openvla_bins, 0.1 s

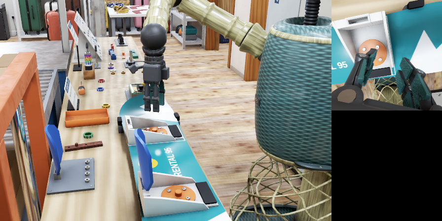R -39 -25 1222, 0 92 40, 26 -38 89, 52. Base. Camera 600, 0 -92 -39

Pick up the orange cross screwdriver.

119 117 136 127 151 138 117 128 128 128
